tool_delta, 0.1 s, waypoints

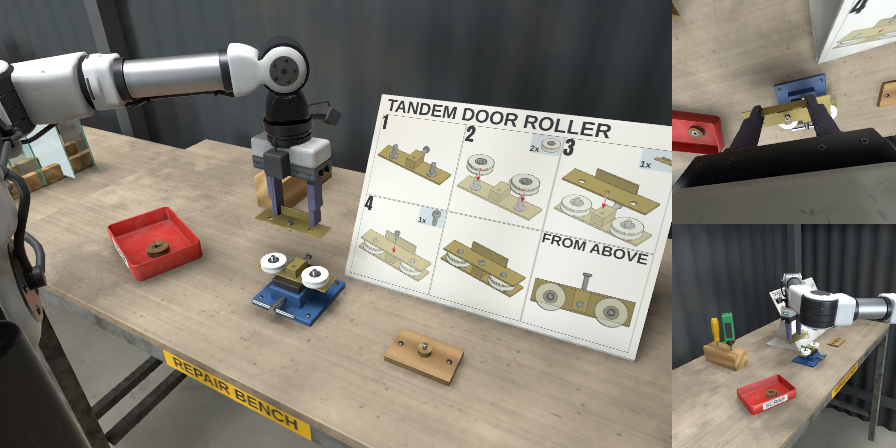R -76 369 636, 0 100 0, 86 0 -51, 59. Base. Camera 1338, -2 53 85, 100 4 0

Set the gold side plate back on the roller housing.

R463531517499501499490 B500500500
